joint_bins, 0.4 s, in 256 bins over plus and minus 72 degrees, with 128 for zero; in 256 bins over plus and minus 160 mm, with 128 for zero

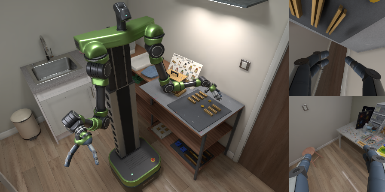R joints 56 10 132 57 -94 77, 473 -557 458, 71 -50 -50, -57 -82 0, 126, tips 0 -75 146, 12 74 147, -12 74 147. L joints 70 11 79 2 -36 -115, 371 757 127, 73 22 -65, -40 90 -15, 39, tips 0 29 146, 12 -28 147, -12 -27 147. Torso joints 740. Base. Camera 1136 -630 1331, -64 45 -63, 60 80 -4

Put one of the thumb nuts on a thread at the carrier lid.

128 128 128 128 128 128 255 128 128 128 128 128 128 128 128 128 126 133 125 112 114 118 80 128 128 128 128 128 128 128 128 128 128 128 128 128
